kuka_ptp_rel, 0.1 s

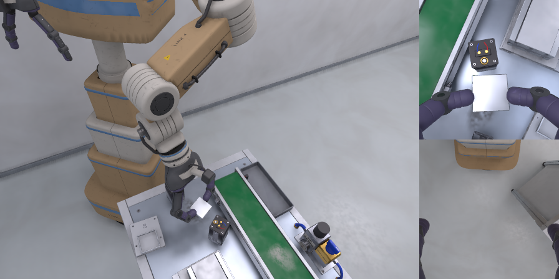R joints 124 -13 -94 91 -77 32 107, 283 25 1116, 0 0 -100, 0 100 0, 126, tips 0 -74 146, 0 74 147. L joints 88 44 -110 79 -75 -23 -73, 453 485 906, 16 40 -90, 94 -35 1, 31, tips 0 25 131, 0 -22 131. Torso joints 569. Camera 720 560 1461, -64 -16 -75, -28 96 4

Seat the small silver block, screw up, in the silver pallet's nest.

R: PTP_REL {A1 -0.14, A2 0.01, A3 -0.07, A4 0.10, A5 0.08, A6 -0.15, A7 0.08}
L: PTP_REL {A1 1.02, A2 0.61, A3 -0.83, A4 -2.13, A5 0.67, A6 4.55, A7 -0.21}
L: GRIP(16.1)
L: SET_thumb({thumb_x 0.0, thumb_y 1.0, thumb_z 0.6})
L: SET_index({index_x 0.0, index_y -1.5, index_z 0.5})
SET_torso({t1 1.0})
